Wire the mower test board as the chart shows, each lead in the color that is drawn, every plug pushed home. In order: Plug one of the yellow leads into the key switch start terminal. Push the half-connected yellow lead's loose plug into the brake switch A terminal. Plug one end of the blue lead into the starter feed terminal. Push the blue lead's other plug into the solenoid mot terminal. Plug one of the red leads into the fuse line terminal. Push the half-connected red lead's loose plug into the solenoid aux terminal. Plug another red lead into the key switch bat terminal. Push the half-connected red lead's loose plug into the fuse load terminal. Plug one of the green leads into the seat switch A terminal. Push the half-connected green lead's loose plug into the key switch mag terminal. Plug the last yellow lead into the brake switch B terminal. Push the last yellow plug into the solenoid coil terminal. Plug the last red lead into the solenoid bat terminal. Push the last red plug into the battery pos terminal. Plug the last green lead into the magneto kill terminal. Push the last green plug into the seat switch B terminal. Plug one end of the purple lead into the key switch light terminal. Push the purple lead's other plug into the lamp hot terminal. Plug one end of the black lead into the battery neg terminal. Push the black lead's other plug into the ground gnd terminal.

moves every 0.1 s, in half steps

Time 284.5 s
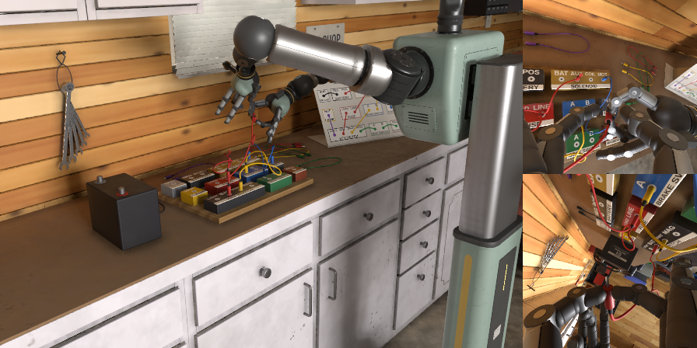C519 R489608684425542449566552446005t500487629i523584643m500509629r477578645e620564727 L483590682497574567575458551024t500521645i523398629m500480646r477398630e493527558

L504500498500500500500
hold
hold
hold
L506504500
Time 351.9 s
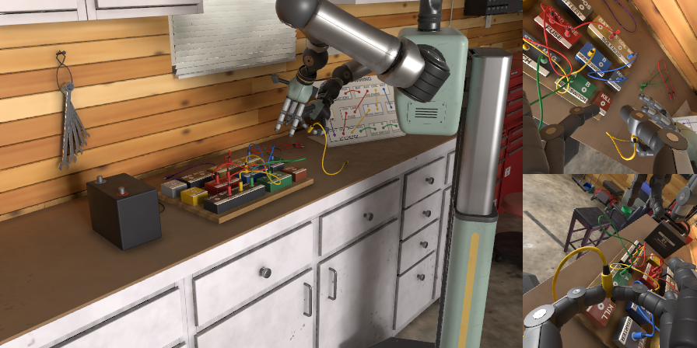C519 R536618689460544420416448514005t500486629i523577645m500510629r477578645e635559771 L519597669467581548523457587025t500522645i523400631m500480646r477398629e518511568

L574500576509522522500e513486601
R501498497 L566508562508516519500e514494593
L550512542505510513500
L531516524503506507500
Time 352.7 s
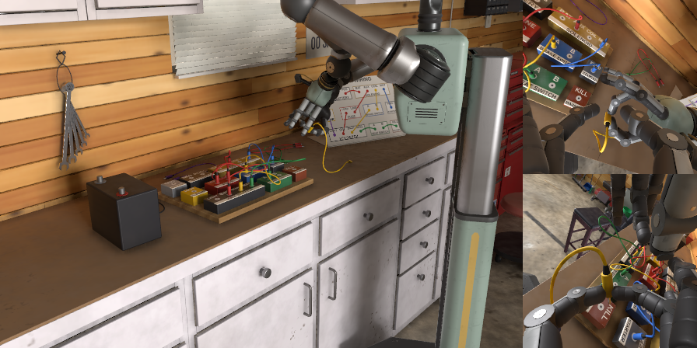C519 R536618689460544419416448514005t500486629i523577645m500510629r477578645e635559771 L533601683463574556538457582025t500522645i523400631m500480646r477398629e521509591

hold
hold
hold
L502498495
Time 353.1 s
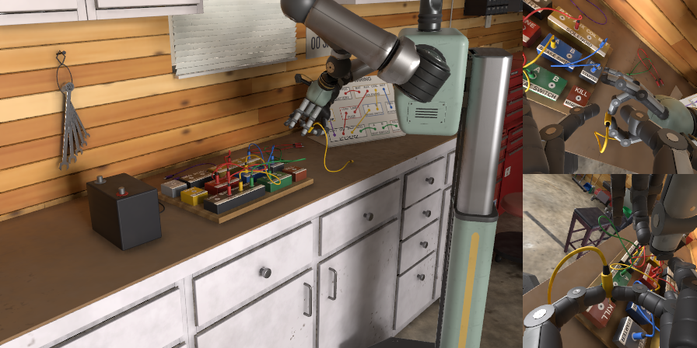C519 R536618689460544419416448514005t500486629i523577645m500510629r477578645e635559771 L533601683463574556538457582025t500522645i523400631m500480646r477398629e521509591

R499500498 L501498493
hold
L501498497
hold
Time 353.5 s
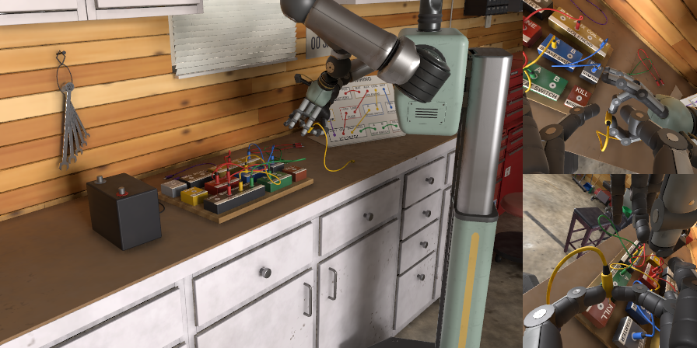C519 R536618689460544419416448514005t500486629i523577645m500510629r477578645e635559771 L533601683463574556538457582025t500522645i523400631m500480646r477398629e521509591

hold
hold
Rt500507496m500486489
hold
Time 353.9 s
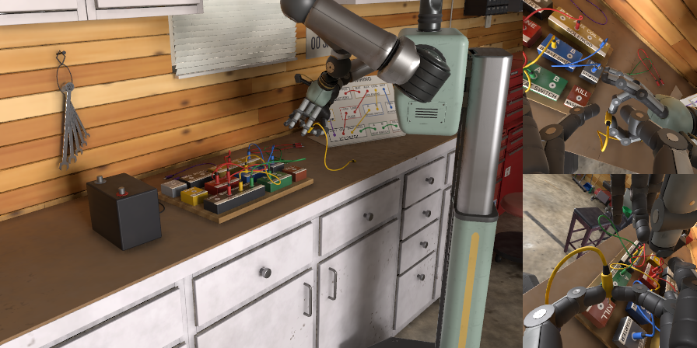C519 R536618689460544419416448514005t500486629i523577645m500510629r477578645e635559771 L533601683463574556538457582025t500522645i523400631m500480646r477398629e521509591

hold
hold
hold
hold
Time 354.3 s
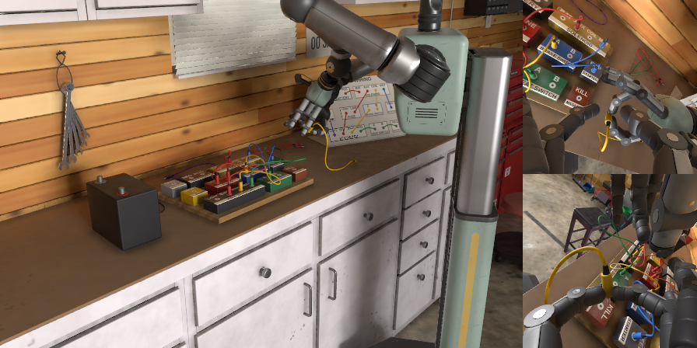C519 R536618689460544419416448514005t500486629i523577645m500509628r477578645e635559771 L533601683463574556538457582025t500522645i523400631m500480646r477398629e521509591

hold
hold
hold
hold
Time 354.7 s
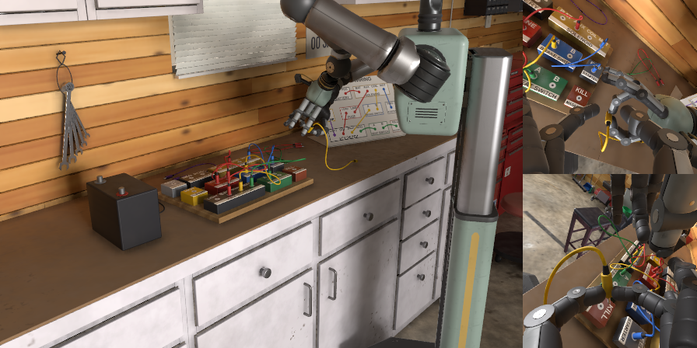C519 R536618689460544419416448514005t500486629i523577645m500509628r477578645e635559771 L533601683463574556538457582025t500522645i523400631m500480646r477398629e521509591

hold
hold
hold
hold
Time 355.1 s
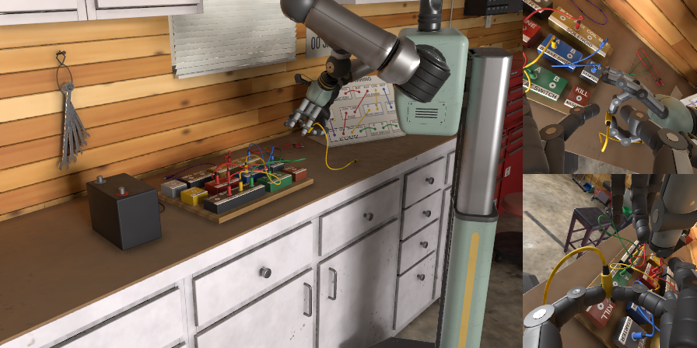C519 R536618689460544419416448514005t500486629i523577645m500509628r477578645e635559771 L533601683463574556538457582025t500522645i523400631m500480646r477398629e521509591

hold
hold
hold
hold
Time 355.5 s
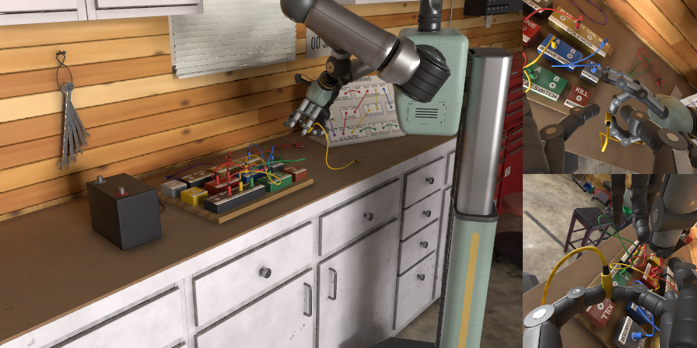C519 R536618689460544419416448514005t500486629i523577645m500509628r477578645e635559771 L533601683463574556538457582025t500522645i523400631m500480646r477398629e521509591

hold
hold
hold
hold
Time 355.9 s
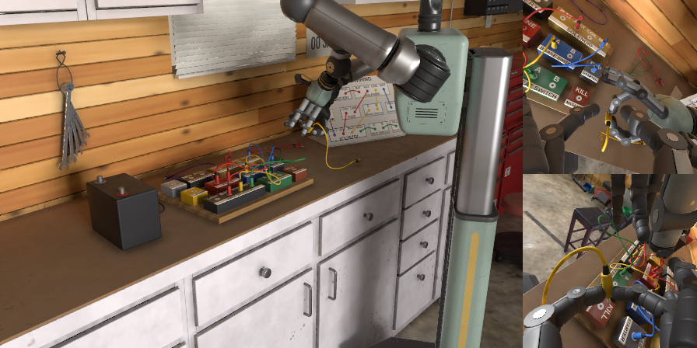C519 R536618689460544419416448514005t500486629i523577645m500509628r477578645e635559771 L533601683463574556538457582025t500522645i523400631m500480646r477398629e521509591

hold
hold
hold
hold
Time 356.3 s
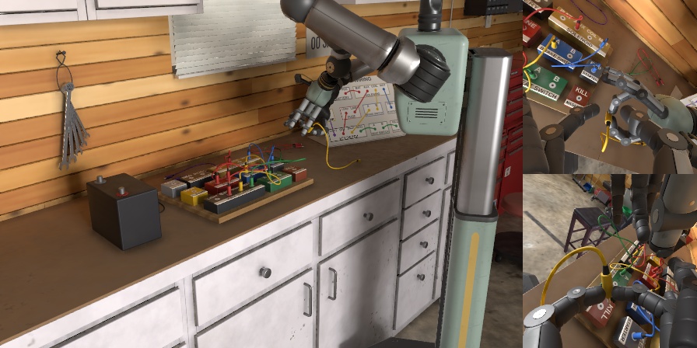C519 R536618689460544419416448514005t500486629i523577645m500509628r477578645e635559771 L533601683463574556538457582025t500522645i523400631m500480646r477398629e521509591

hold
hold
hold
hold
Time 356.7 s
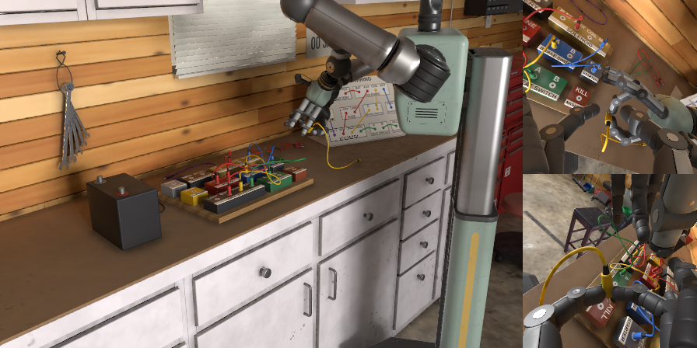C519 R536618689460544419416448514005t500486629i523577645m500509628r477578645e635559771 L533601683463574556538457582025t500522645i523400631m500480646r477398629e521509591

hold
hold
hold
hold
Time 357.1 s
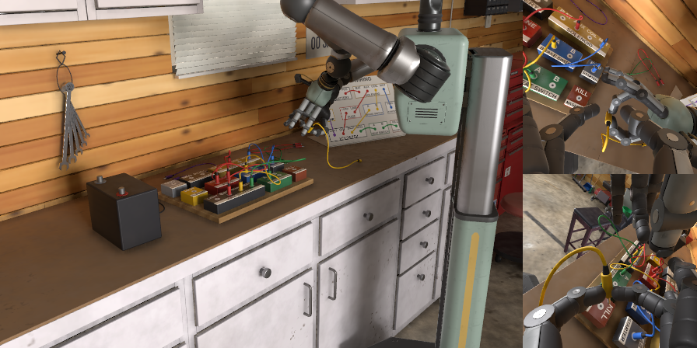C519 R536618689460544419416448514005t500486629i523577645m500509628r477578645e635559771 L533601683463574556538457582025t500522645i523400631m500480646r477398629e521509591

hold
hold
hold
hold
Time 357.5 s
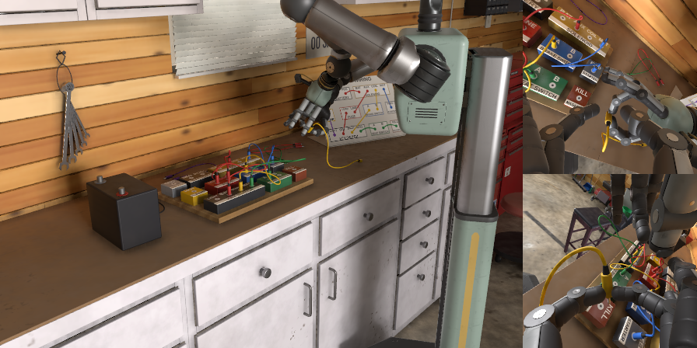C519 R536618689460544419416448514005t500486629i523577645m500509628r477578645e635559771 L533601683463574556538457582025t500522645i523400631m500480646r477398629e521509591

hold
hold
hold
Rt500508496m500487491
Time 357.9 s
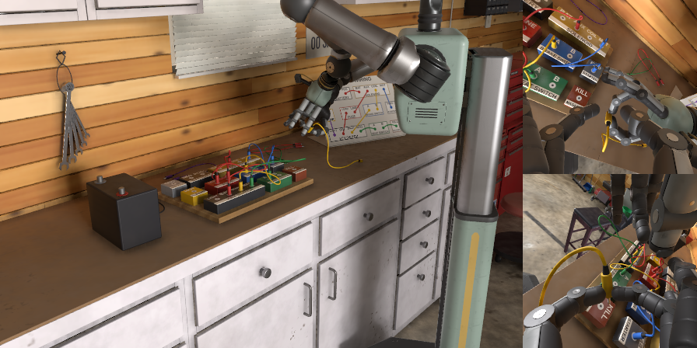C519 R536618689460544419416448514005t500486629i523577645m500509628r477578645e635559771 L533601683463574556538457582025t500522645i523400631m500480646r477398629e521509591

hold
hold
hold
hold
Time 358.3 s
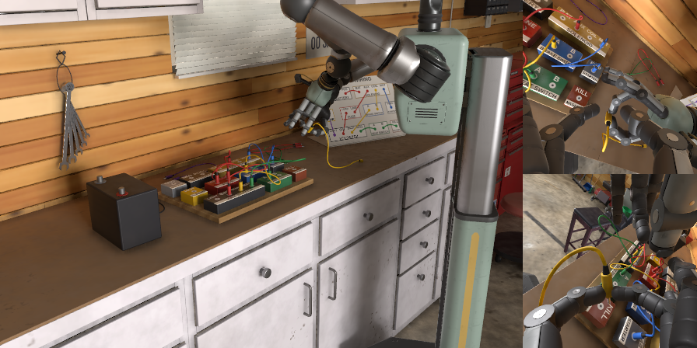C519 R536618689460544419416448514005t500486629i523577645m500509628r477578645e635559771 L533601683463574556538457582025t500522645i523400631m500480646r477398629e521509591

hold
hold
hold
hold
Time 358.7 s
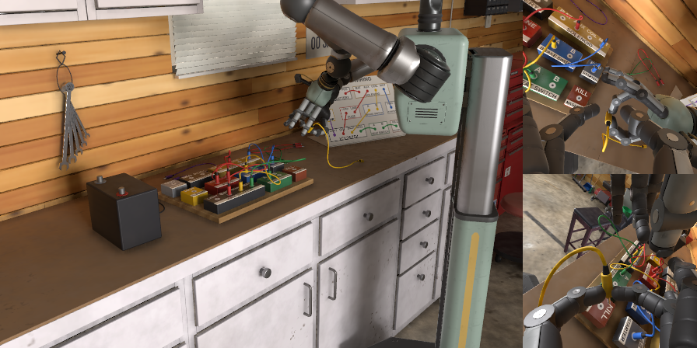C519 R536618689460544419416448514005t500486629i523577645m500509628r477578645e635559771 L533601683463574556538457582025t500522645i523400631m500480646r477398629e521509591

hold
hold
hold
hold
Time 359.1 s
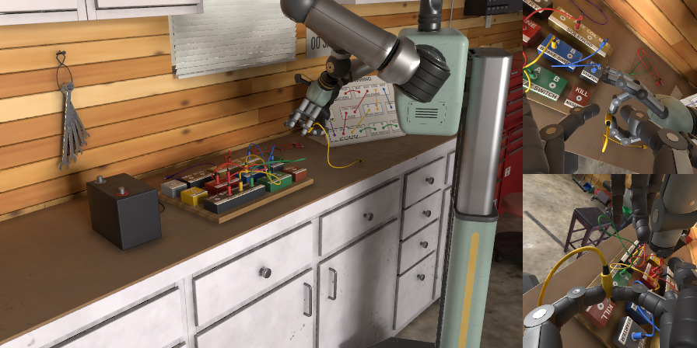C519 R536618689460544419416448514005t500486629i523577645m500509628r477578645e635559771 L533601683463574556538457582025t500522645i523400631m500480646r477398629e521509591

hold
hold
hold
hold
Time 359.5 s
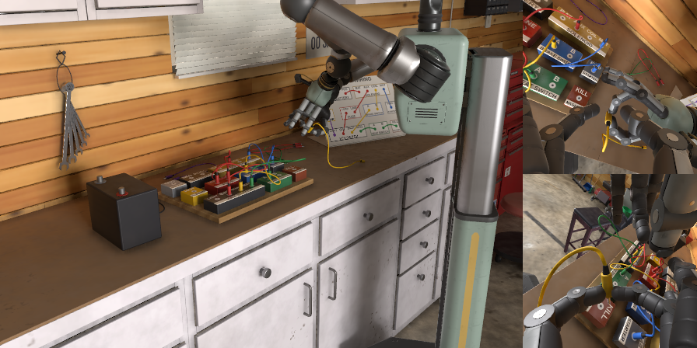C519 R536618689460544419416448514005t500486629i523577645m500509628r477578645e635559771 L533601683463574556538457582025t500522645i523400631m500480646r477398629e521509591

hold
hold
hold
hold
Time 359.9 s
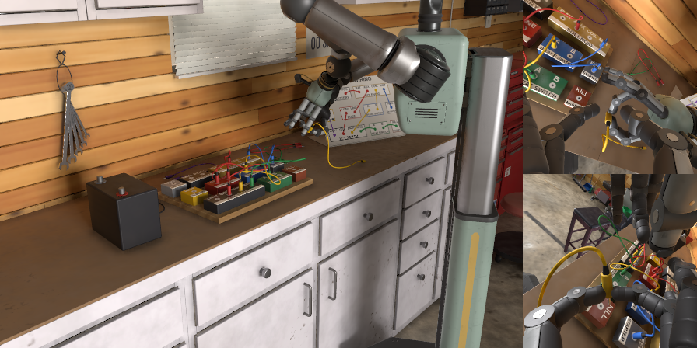C519 R536618689460544419416448514005t500486629i523577645m500509628r477578645e635559771 L533601683463574556538457582025t500522645i523400631m500480646r477398629e521509591

hold
hold
hold
hold
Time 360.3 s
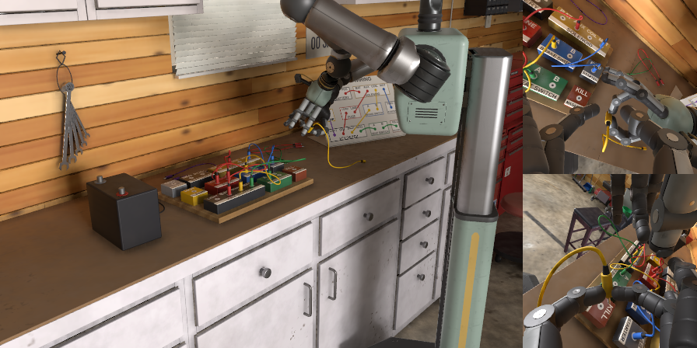C519 R536618689460544419416448514005t500486629i523577645m500509628r477578645e635559771 L533601683463574556538457582025t500522645i523400631m500480646r477398629e521509591

hold
hold
hold
hold
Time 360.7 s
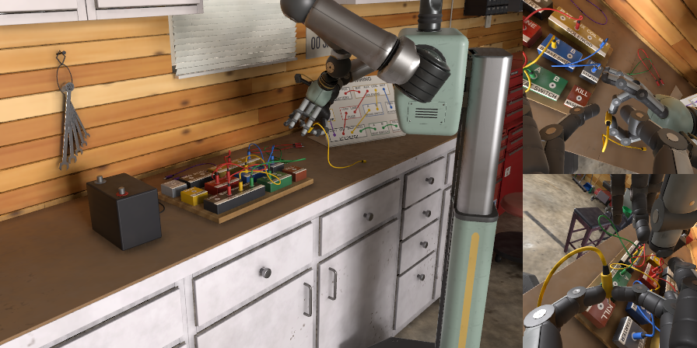C519 R536618689460544419416448514005t500486629i523577645m500509628r477578645e635559771 L533601683463574556538457582025t500522645i523400631m500480646r477398629e521509591

hold
hold
hold
hold
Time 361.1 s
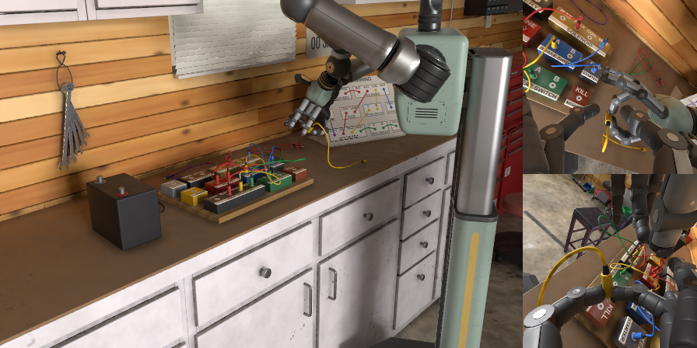C519 R536618689460544419416448514005t500486629i523577645m500509628r477578645e635559771 L533601683463574556538457582025t500522645i523400631m500480646r477398629e521509591

hold
hold
hold
hold
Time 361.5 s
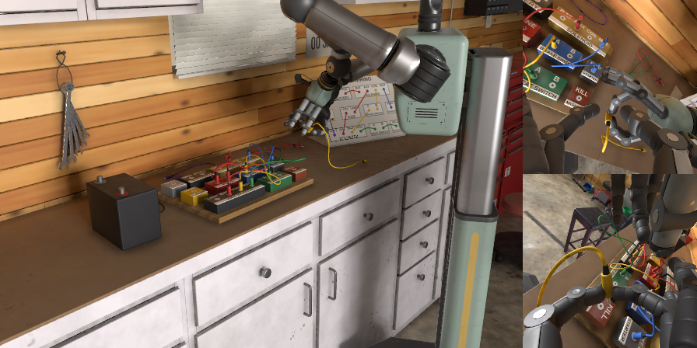C519 R536618689460544419416448514005t500486629i523577645m500509628r477578645e635559771 L533601683463574556538457582025t500522645i523400631m500480646r477398629e521509591

hold
hold
hold
hold
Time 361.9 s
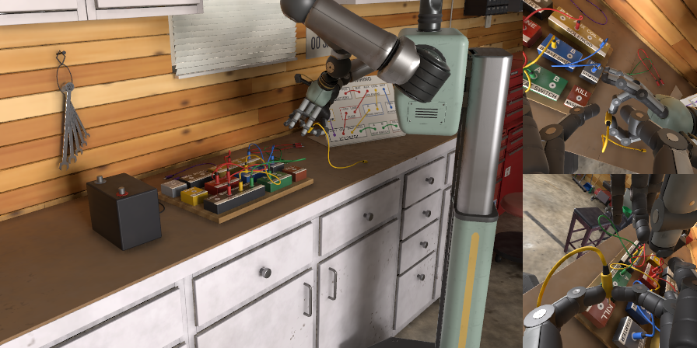C519 R536618689460544419416448514005t500486629i523577645m500509628r477578645e635559771 L533601683463574556538457582025t500522645i523400631m500480646r477398629e521509591

hold
hold
hold
hold
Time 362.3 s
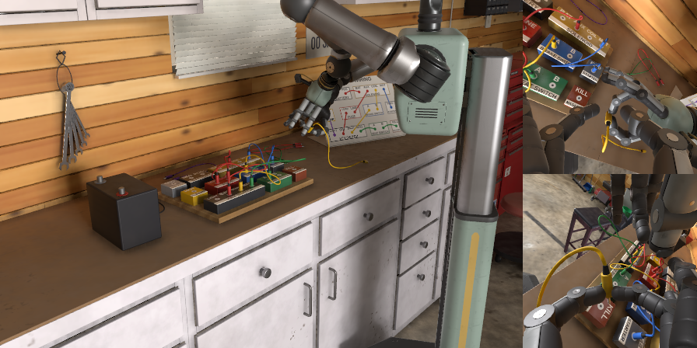C519 R536618689460544419416448514005t500486629i523577645m500509628r477578645e635559771 L533601683463574556538457582025t500522645i523400631m500480646r477398629e521509591

hold
hold
hold
hold
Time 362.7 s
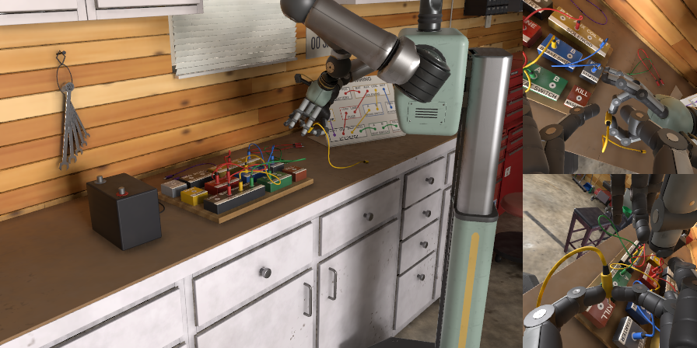C519 R536618689460544419416448514005t500486629i523577645m500509628r477578645e635559771 L533601683463574556538457582025t500522645i523400631m500480646r477398629e521509591

hold
hold
hold
hold
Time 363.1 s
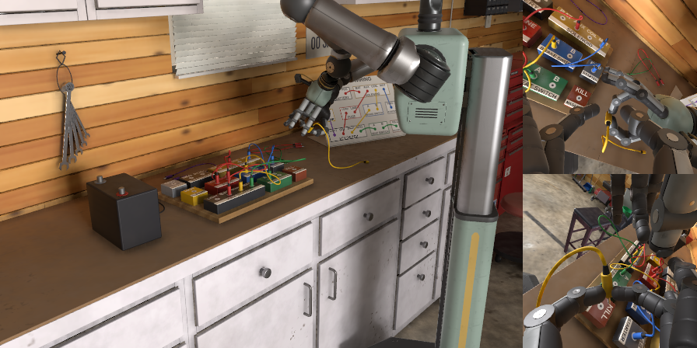C519 R536618689460544419416448514005t500486629i523577645m500509628r477578645e635559771 L533601683463574556538457582025t500522645i523400631m500480646r477398629e521509591

hold
hold
hold
hold
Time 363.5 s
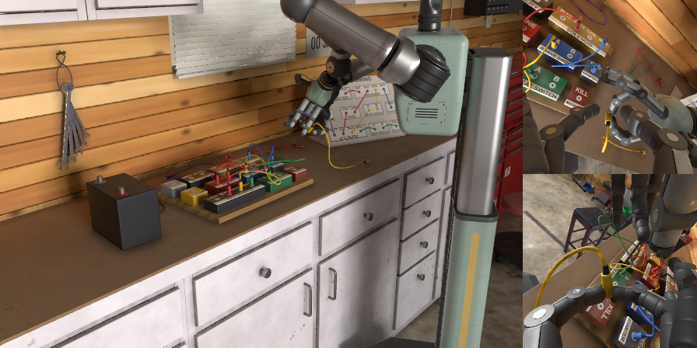C519 R536618689460544419416448514005t500486629i523577645m500509628r477578645e635559771 L533601683463574556538457582025t500522645i523400631m500480646r477398629e521509591

hold
hold
hold
hold
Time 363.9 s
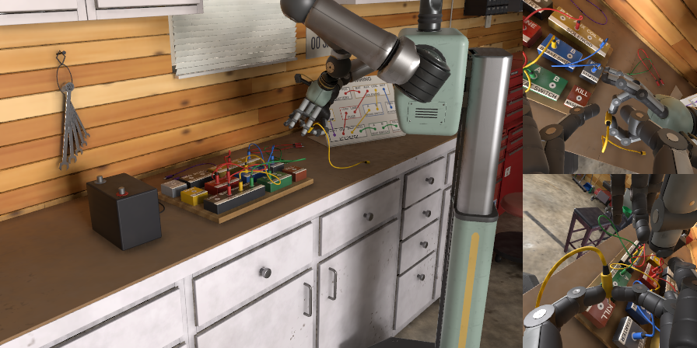C519 R536618689460544419416448514005t500486629i523577645m500509628r477578645e635559771 L533601683463574556538457582025t500522645i523400631m500480646r477398629e521509591

hold
hold
hold
hold
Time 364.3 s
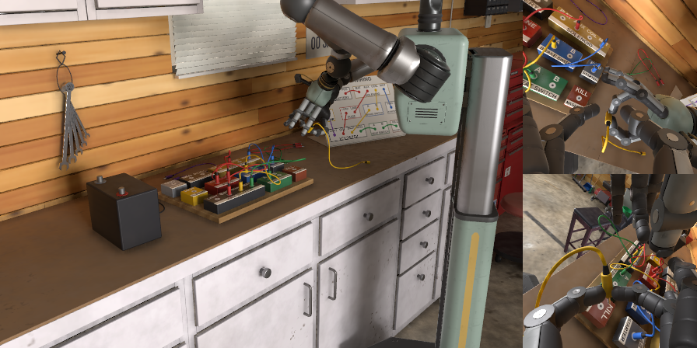C519 R536618689460544419416448514005t500486629i523577645m500509628r477578645e635559771 L533601683463574556538457582025t500522645i523400631m500480646r477398629e521509591

hold
hold
hold
hold
